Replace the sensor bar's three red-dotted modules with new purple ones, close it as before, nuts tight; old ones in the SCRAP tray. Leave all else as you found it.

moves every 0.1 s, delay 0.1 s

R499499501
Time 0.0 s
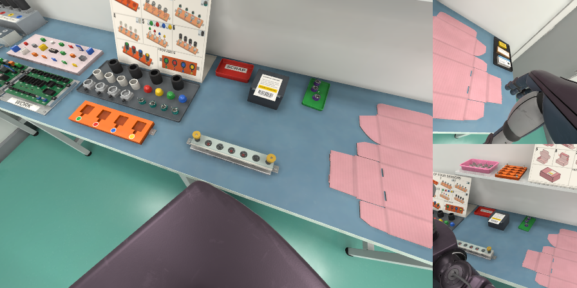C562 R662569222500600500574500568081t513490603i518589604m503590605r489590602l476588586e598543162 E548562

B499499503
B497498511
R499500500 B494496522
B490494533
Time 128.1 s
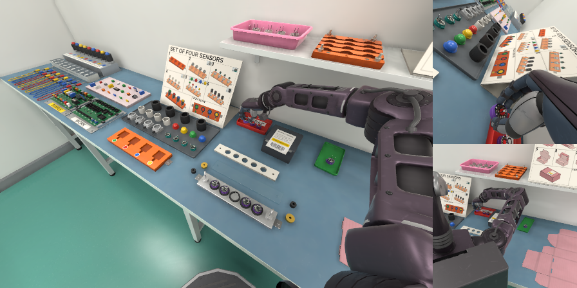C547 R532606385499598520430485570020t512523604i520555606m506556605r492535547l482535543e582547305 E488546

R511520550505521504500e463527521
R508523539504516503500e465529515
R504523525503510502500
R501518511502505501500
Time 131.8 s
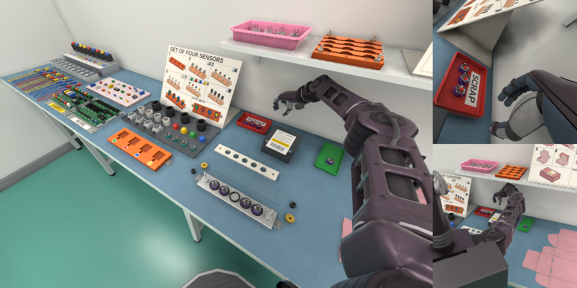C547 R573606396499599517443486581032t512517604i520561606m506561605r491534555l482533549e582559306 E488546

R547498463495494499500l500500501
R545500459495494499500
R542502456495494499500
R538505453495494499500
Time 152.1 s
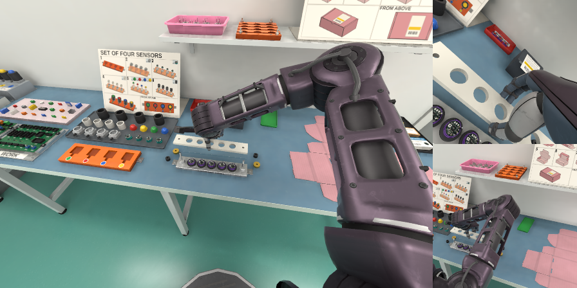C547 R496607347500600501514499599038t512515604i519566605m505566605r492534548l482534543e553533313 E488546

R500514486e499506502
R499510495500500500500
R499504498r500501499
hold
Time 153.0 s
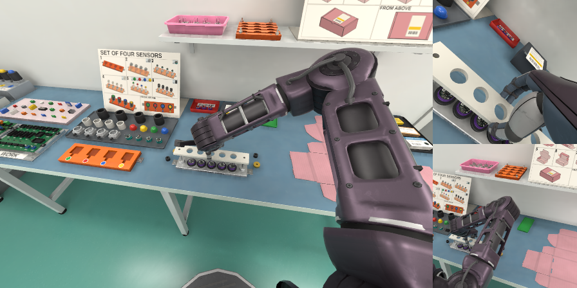C547 R497612341501600500513500599038t512515604i519566605m505566605r491536547l482535543e553535314 E488546

R499504499
R499504499
R499503499
R499502499
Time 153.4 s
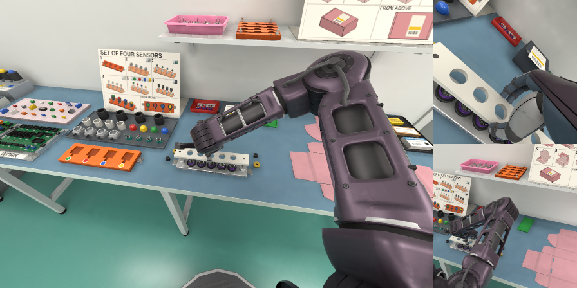C547 R497614341502600500513500599038t512515604i519566605m505566605r491536547l482535543e552536314 E488546

hold
hold
hold
R500505498
R500512498
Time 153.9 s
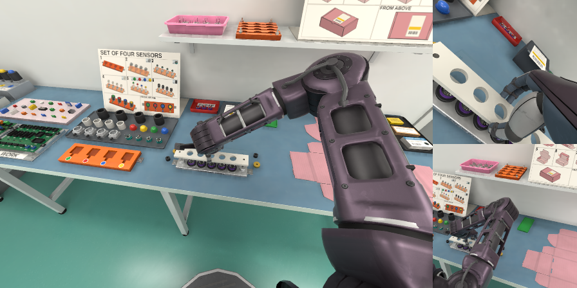C547 R497614341502600500513500599038t512515604i519566605m505566605r491536547l482535543e552537314 E488546

R500517499
R499516499
R499513499
R499509499
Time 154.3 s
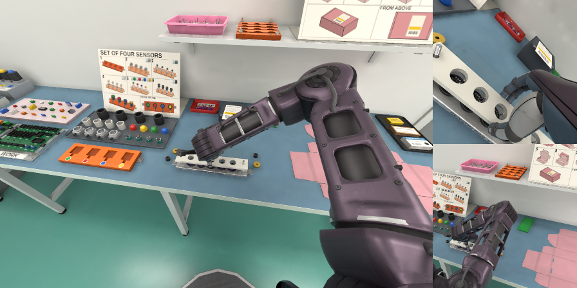C547 R497621341502600500513500599038t512515604i519566605m505566605r491536547l482535543e551541315 E488546

R499505499
hold
hold
hold
R500500499t501515497i500492499m500493498
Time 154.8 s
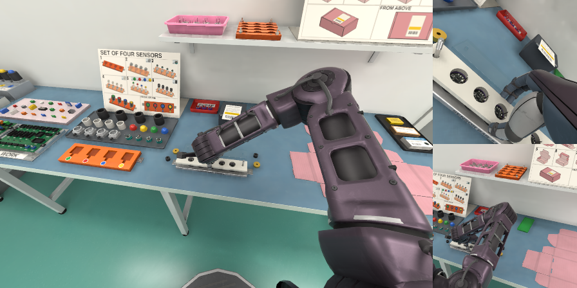C547 R497623341502600500513500599038t512515604i519566605m505566605r491536547l482535543e551543316 E488546

Rt500501500i500499500m500499500
Rt500498500i500502500m500502500
Rt500496500i500504500m500504500
Rt500492500i500507500m500507500r500500501l500500501
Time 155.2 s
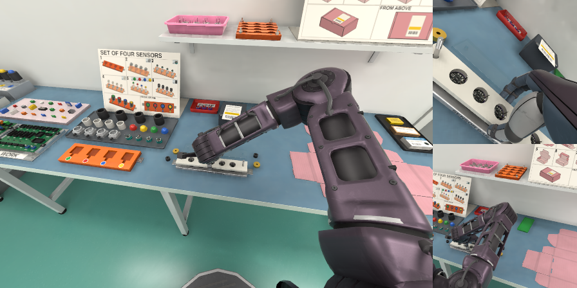C547 R497623341502600500513500599043t512512605i520568605m505568605r491536547l482535543e551543316 E488546

Rt500493500m500505500r500497503l501498502
R499500499t500497500i500501500m500501500r500499505l500499504
R499499499r500499503l500499503
R499492499r500500502e499493499
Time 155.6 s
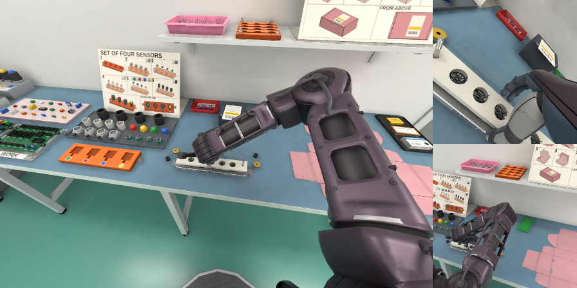C547 R497623341502600500513500599054t512506605i520573605m505572605r492534551l482533546e551543316 E488546

R497484499500499500500r500500502l500500501e499485497
R485477502500495500500l500500501e494483497
R471476505500491500500r500500502l500500501
R455479509500486500500r500500502l501500501
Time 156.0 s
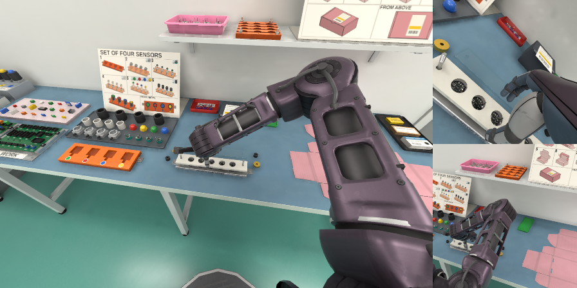C547 R493616342502600500509500600052t512507605i520572605m505571605r492534553l481533547e550538315 E488546

R445486511500482501500l501500501
R440495512500480501500r500500502l500500501
R439503512500479501500l500500501
R442512511500480501500l500500501e463525502
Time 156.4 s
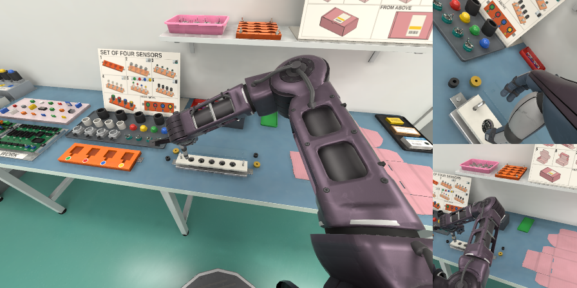C547 R472612346501600499484501599052t512507605i520572605m505571605r492534555l482533549e538538315 E488546

R448518510501482501500e466531501
R464522507501488501500e475526499
R480522503501493501500
R492515501
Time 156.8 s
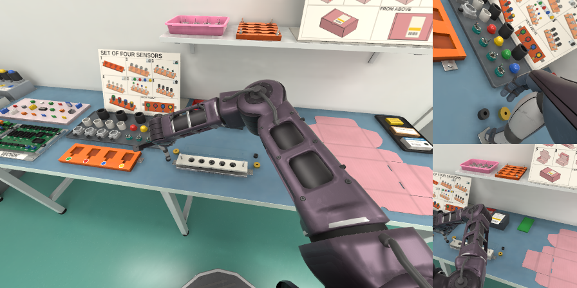C547 R454620349501600499464501593052t512507605i520572605m505571605r492534556l482533549e525548315 E488546

hold
hold
hold
hold
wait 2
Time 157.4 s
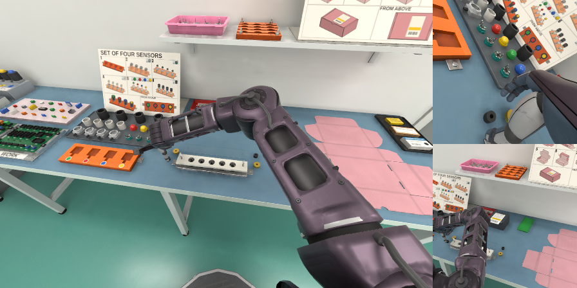C547 R453622350500600500462500593052t512507605i520572605m505571605r492534556l482533549e523551315 E488546

hold
R500500499
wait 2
R500499499
hold
R500503499t500512500i500488500m500488500
R500512499
R500518499t501506500i500497500m500498500
R500517499t502524494i499489498m500490497r500500498l501500499
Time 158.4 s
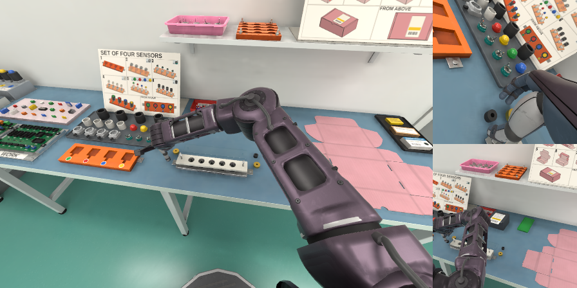C547 R453625350500600500462500593036t512515605i520563605m505563605r492534556l482533549e523553315 E488546

R500512499t501505499i500496499m500496499r500500499l501500501e503516500
R499506499t502523492i499486497m500486496r500500498l500500499e504512500
R500502499t499490502i501503501m500503502r500500501l500500501
hold
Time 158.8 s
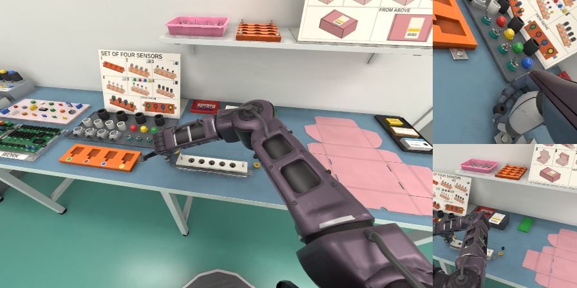C547 R453631350500600500462500593014t514529602i519555604m505555603r492534554l482533549e523559315 E488546

Rt499487503i501506501m500506502
Rt500501501i500497500m500496500
hold
Rt500507500
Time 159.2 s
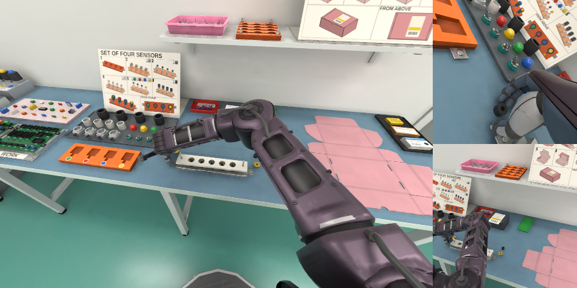C547 R453630350500600500462500593027t513519605i520559605m505559605r492534555l482533550e523559315 E488546

Rt500506500i500496500m500495500
Rt500506499i500496500m500496500
Rt500506499i500496500m500495500
Rt500506500i500496500m500495500
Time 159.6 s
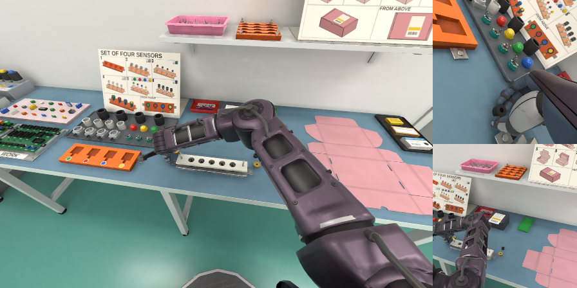C547 R453630350500600500462500593015t513525605i520553605m505552605r492534556l482533550e523559315 E488546

Rt500501500i499500500m500499500
Rt500505498i499498499m500499499r500500499
Rt501510496i499496498m500497497r500500498l500500498
R499499499t501511496r500500497
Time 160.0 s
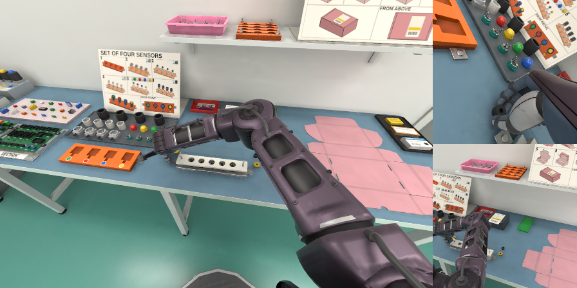C547 R453630350500600500462500593013t513526605i520552605m505550606r492534555l482533550e523559315 E488546

R499493499i500495499m500496498l501500498
R500486499r500500498l501500498
R502474498t500509498r500500498
R505464497i499494498r500500498l500500498
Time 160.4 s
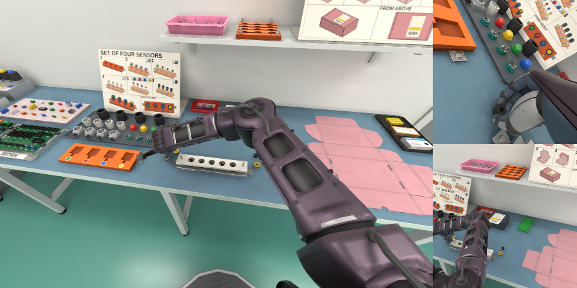C547 R453628350500600500462500593011t513528604i520552605m505550605r492534553l482533548e524557315 E488546

R514457495
R524459492t501509497r500500498l500500498e530467501
R531471489
R533486489
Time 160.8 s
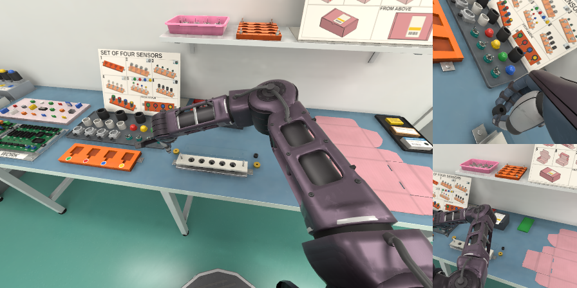C547 R458612348500600500462500593011t512527604i520551605m505550605r492533550l482533545e532547316 E488546

R523500492r500501498l500501498
R511508495
R503508497
hold
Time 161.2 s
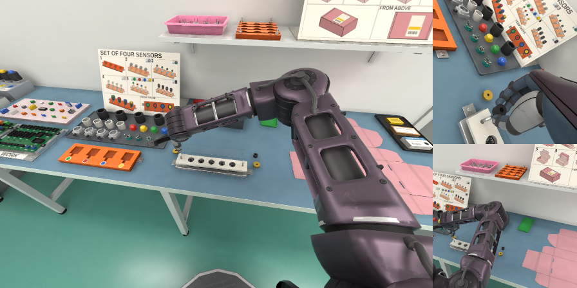C547 R468610345500600500462500593011t512528604i520551605m505550605r492534548l482534543e541544317 E488546

Rr499501499l500501500
R499500499
hold
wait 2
R500502498500500502500
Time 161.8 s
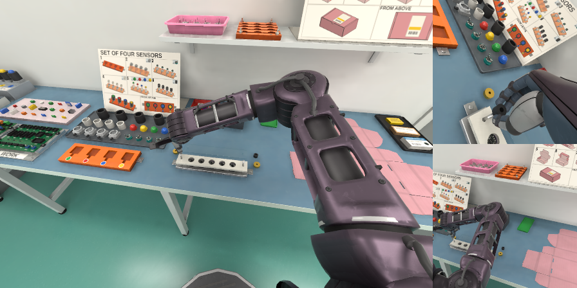C547 R468611345500600500462500593011t512528604i520551605m505550605r491535547l482535543e541544317 E488546

R501504498500500504500
R501506499
R500507499500500502500t503509497r500501500
R500511499
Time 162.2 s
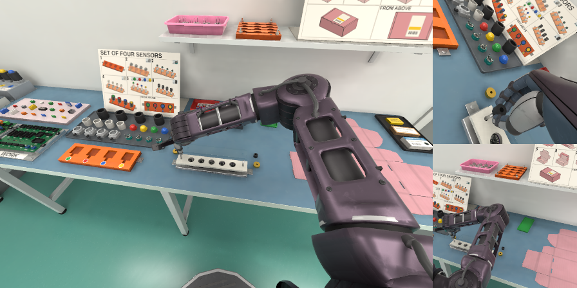C547 R468613345496600500462499593011t512528604i520551605m505550605r491535547l482535543e543546317 E488546

R500515499
R499516499
R499516499e494508501
R499510499
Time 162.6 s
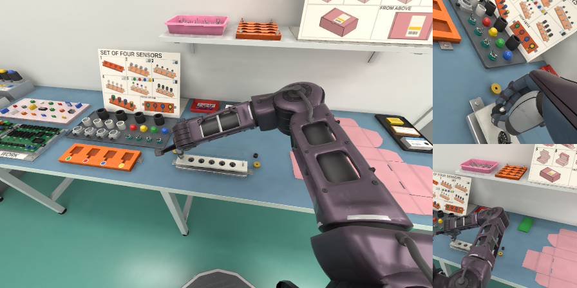C547 R469619345496600500462499593011t514527604i520552605m505549604r491536547l482535543e543550317 E488546

Rt500509497m500497499
hold
hold
hold
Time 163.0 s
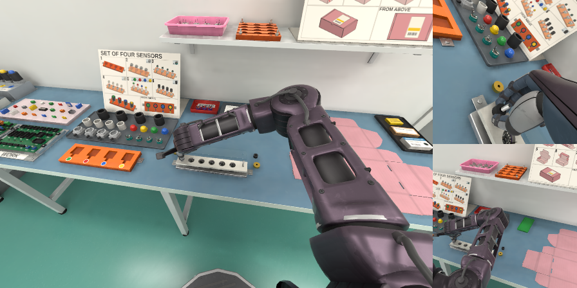C547 R469622345496600500463499593011t513527604i520551605m505550605r491536547l482535543e542552317 E488546

hold
Rt500505499i499497499m500498499
R500500499t501500500i500499500m500499500
Rt500498500i500502500m500502500
Rt500496500i500504500m500505500
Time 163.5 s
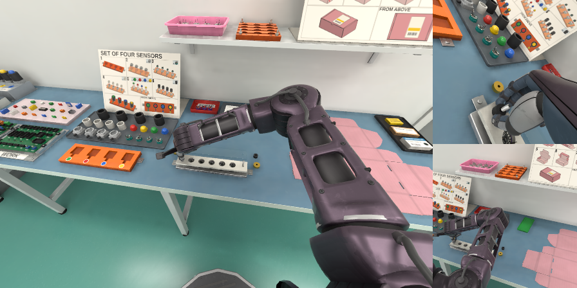C547 R469622345496600500462499593012t513527604i520552605m506550605r491536547l482535543e542552317 E488546

Rt500493500i500508500m500510500r500500501l500500501
R499498499t499494500m500508500r500499504l500498504
R499492499i500504500r500499503l500499503
R501485500r500499505l501498504
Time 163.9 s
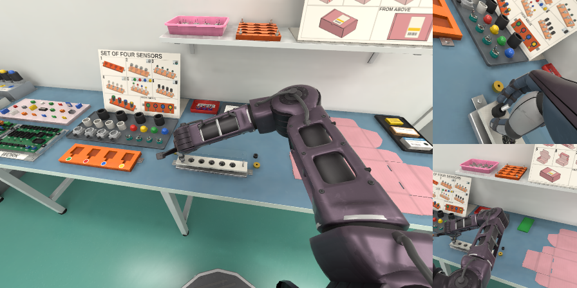C547 R469622345496600500462499593026t513520604i520559605m506558605r491535549l481535544e542552317 E488546

R510479506500499499500r500499504l501499503
R522475515500498499500r500499504
R535477522500496499500r500500502
R545482525500495500500l500500501e540488492
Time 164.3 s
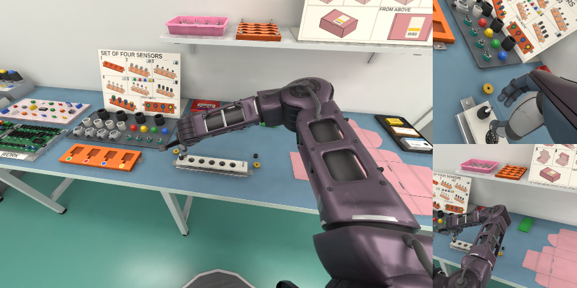C547 R473614348497600500461499592028t513519604i520560605m506560605r491534554l482533549e547547317 E488546

R552488524501494499500r500500501e544491489
R555492521501494499500e543494487
R557495515500494499500e545497484
R557499510500494499500e543499482
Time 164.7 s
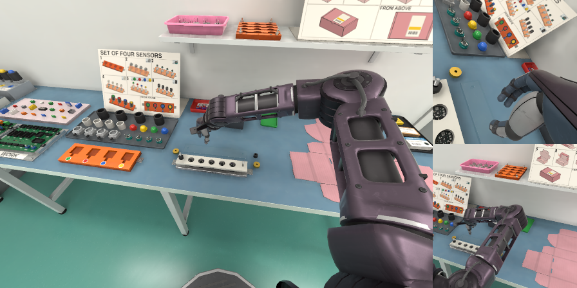C547 R493608358497600500454499589028t513519604i520560605m506560605r491534555l482533550e564542313 E488546

R558502504500494499500
R558505499500494499500
R558509493500494499500
R556513489500494498500
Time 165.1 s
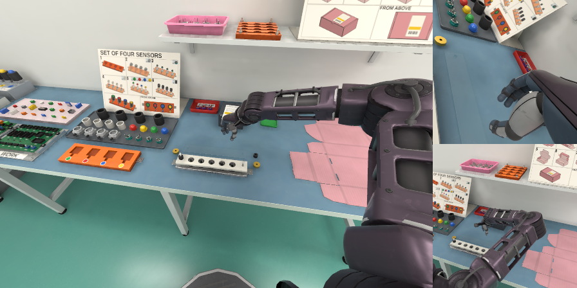C547 R516609361498600500447499585028t513519604i520560605m506560605r491534556l482533550e581543305 E488546

R551519485500495498500
R544524484500496499500
R530525488500497499500
R516521493
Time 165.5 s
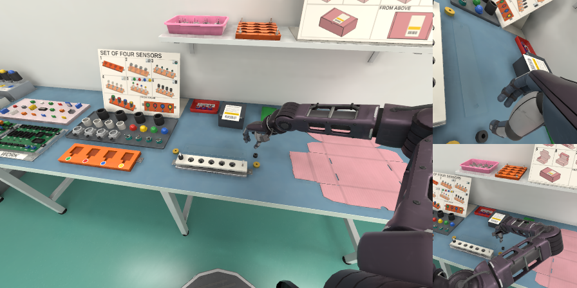C547 R537616357500600500441500581028t513519604i520560605m506560605r491534556l482533550e596549294 E488546

R505513497
R501505498500500500500
hold
hold
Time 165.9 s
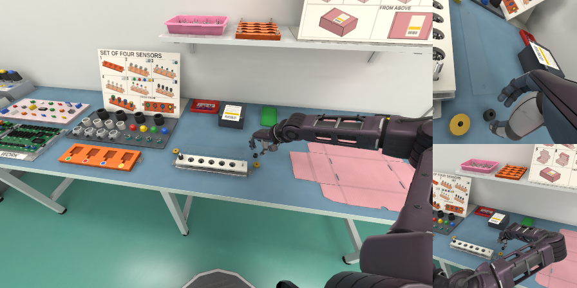C547 R542622355500600500440500580028t513519604i520560605m506560605r491534556l482533550e598551292 E488546

hold
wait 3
R498499500
hold
hold
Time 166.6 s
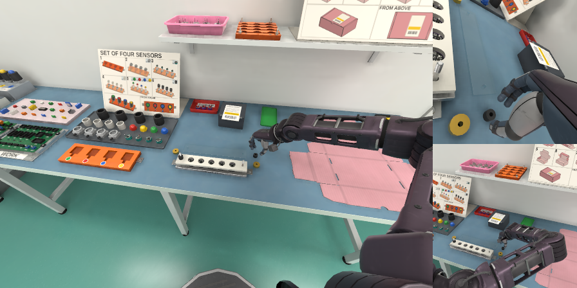C547 R541622355500600500440500580028t513519604i520560605m506560605r491534556l482533550e598551292 E488546

hold
R498508499
R498515500
R498519500
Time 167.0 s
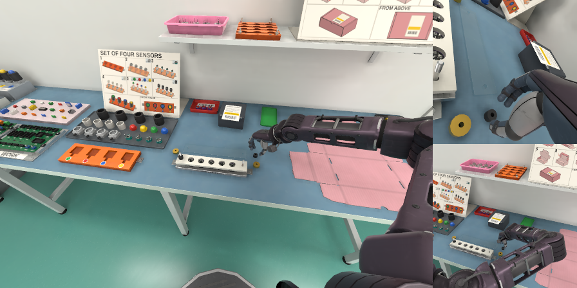C547 R541624355500600500440500580028t513519604i520560605m506560605r491534556l482533550e598552293 E488546

R499516500
R499510499
hold
hold
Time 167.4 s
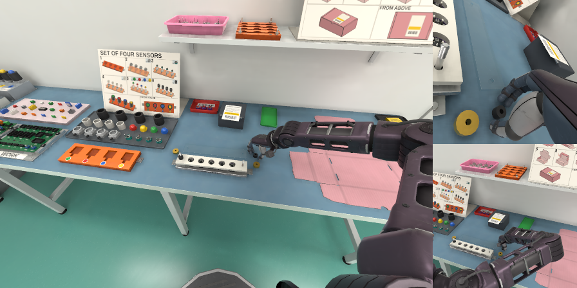C547 R541630355500600500440500580028t513519604i520560605m506560605r491534556l482533550e596554294 E488546

hold
Rt500504500i500495500m500496500
hold
Rt500504500i500495500m500496500
Rt500503500i500495500m500496500
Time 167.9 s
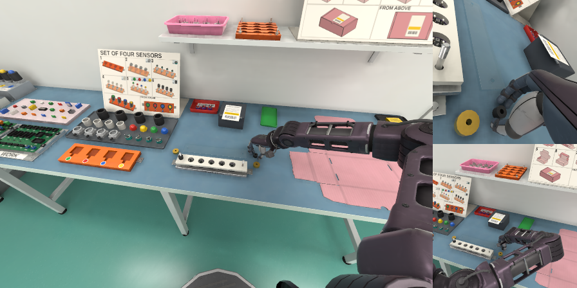C547 R541630355500600500440500580021t513522604i520556605m506556605r491534556l482533550e596555294 E488546

Rt500503500i500495500m500496500
Rt500503500i500495500m500496500
Rt500503500i499494500m500496500
Rt500501500i499498500m500496500
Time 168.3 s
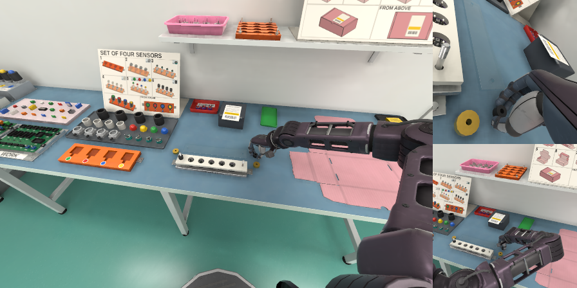C547 R541630355500600500440500580014t513525604i521550606m506552605r491534556l482533550e596555294 E488546

Rt500499500i499500499m500495500
Rt500504499i499497499m500499500
Rt501510497i499495498m499499498r500500498l501500499
Rt501510498i500495499m499500499l501500498
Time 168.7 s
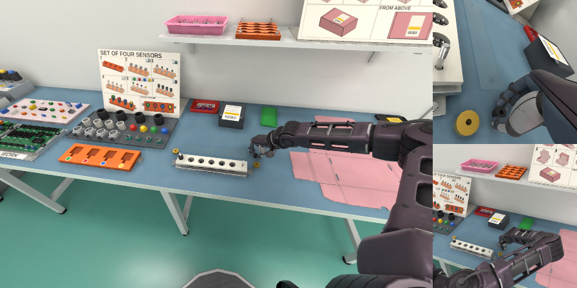C547 R541630355500600500440500580013t513524604i520549605m506550605r491534555l482533550e596554294 E488546

R499496499m500498499r500500497
R499488499t501506499m500496499l501500498
R497476497r500500498l500500498
R494462494r500500498
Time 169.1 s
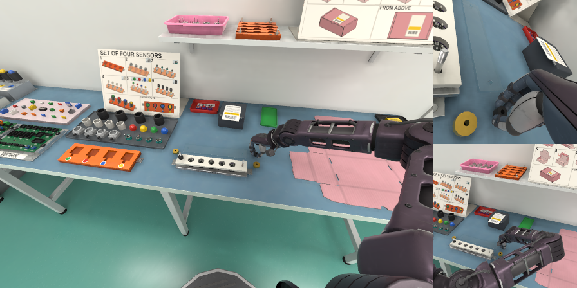C547 R541627355500600500440500580011t513526604i520548605m505551605r492534553l483533547e597554294 E488546

R487455486t500507498i499496499r500500498l500500498
R478456475t500508498m500496498r500500498
R470467467t500509497i499495498r500500498l501501498
R466482463t501510497m500495498r500501498
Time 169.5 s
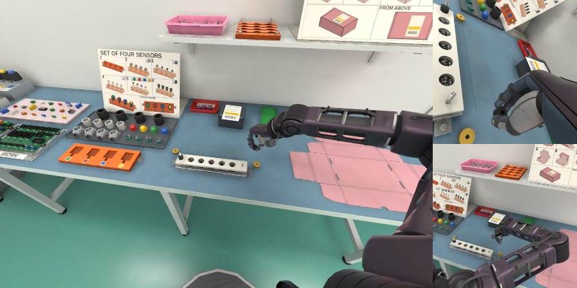C547 R535610348500600500440500580010t513526604i520548605m505550605r492534550l482533545e600549290 E488546

R471498468l500501499
R481510480r500501498l500501499e495500506
R491512491
R497507497
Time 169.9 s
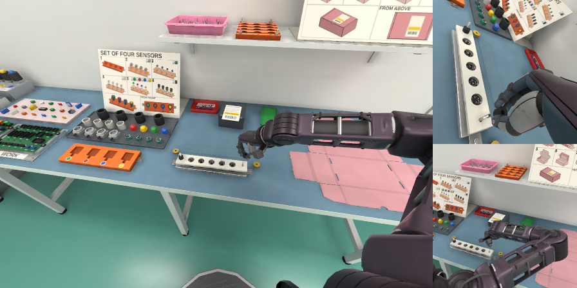C547 R525610338500600500440500580010t513526604i520547605m505551605r492535548l482534544e599548291 E488546

hold
R499500499
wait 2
R499502499
R498505498
